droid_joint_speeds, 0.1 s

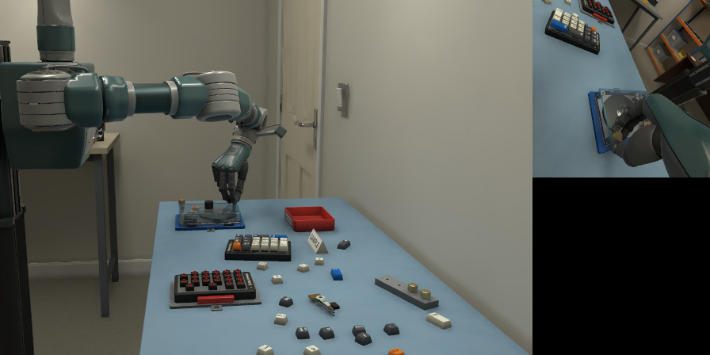R joints 91 -17 -108 56 -65 110 23, 440 155 903, 0 0 -100, -65 -76 0, 6, tips 16 36 124, 24 59 126, 6 56 125, -10 41 58, -21 41 53. Torso joints 670. Base. Camera 297 -1285 1246, 15 97 -20, 99 -15 1

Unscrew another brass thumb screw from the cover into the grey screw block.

[0.23, -0.04, -0.16, 0.69, -0.70, -0.12, -1.33, 1.00, 0.000, 0.000, 0.000, 0.000, 0.000, 0.000, 0.000, 0.000, 0.000, -0.005, 0.008, -0.009, -0.003, 0.008, -0.015, 0.000, 0.000, 0.000, 0.00]
